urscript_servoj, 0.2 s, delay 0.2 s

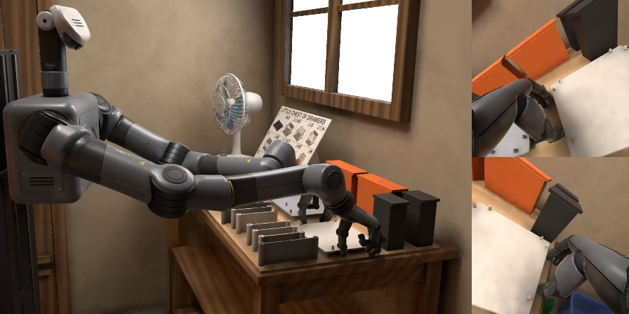R joints 62 29 -47 53 51 -54 25, 796 -165 777, 0 7 -100, 99 13 1, 50, tips 17 13 124, 27 80 124, 6 80 125, -13 40 67. L joints 56 15 -43 65 15 -78 69, 738 57 778, 3 -7 -100, -93 -36 0, 50, tips 17 -13 124, 27 -80 125, 6 -80 125, -13 -40 67. Torso joints 514. Base. Camera 416 -1319 1262, 7 98 -21, 100 -7 1
servoj([1.0859, 0.5113, -0.8216, 0.9182, 0.8823, -0.9447, 0.4360]) # right
rq_move(121) # right
set_thumb([0.017, 0.013, 0.124]) # right
set_index([0.027, 0.080, 0.124]) # right
set_middle([0.006, 0.080, 0.125]) # right
set_ring([-0.013, 0.040, 0.067]) # right
servoj([0.9706, 0.2606, -0.7528, 1.1272, 0.2705, -1.3607, 1.1996]) # left
rq_move(121) # left
set_thumb([0.017, -0.013, 0.124]) # left
set_index([0.027, -0.080, 0.125]) # left
set_middle([0.006, -0.080, 0.125]) # left
set_ring([-0.013, -0.040, 0.067]) # left
set_torso([0.514])
set_base([0.000, 0.000, 0.0000])

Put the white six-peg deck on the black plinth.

servoj([1.0831, 0.5040, -0.8256, 0.9235, 0.8709, -0.9427, 0.4506]) # right
rq_move(122) # right
set_thumb([0.017, 0.013, 0.123]) # right
set_index([0.026, 0.080, 0.124]) # right
set_middle([0.006, 0.079, 0.124]) # right
servoj([0.9819, 0.2438, -0.7599, 1.0990, 0.2672, -1.3496, 1.2060]) # left
set_index([0.026, -0.080, 0.125]) # left
set_base([0.000, 0.000, 0.0003])
